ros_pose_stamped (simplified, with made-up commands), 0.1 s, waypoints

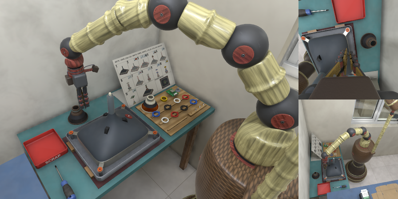R 748 203 199, 0 0 -100, 95 -30 0, 8. Base. Camera 81 609 834, 45 -63 -63, -79 -61 5
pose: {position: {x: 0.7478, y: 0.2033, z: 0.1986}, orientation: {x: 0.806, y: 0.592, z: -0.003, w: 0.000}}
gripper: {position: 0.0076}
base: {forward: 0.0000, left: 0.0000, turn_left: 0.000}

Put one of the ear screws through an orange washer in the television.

pose: {position: {x: 0.7650, y: 0.2677, z: 0.1525}, orientation: {x: 0.738, y: 0.674, z: 0.005, w: 0.000}}
gripper: {position: 0.0000}
base: {forward: 0.0006, left: -0.0001, turn_left: 0.000}
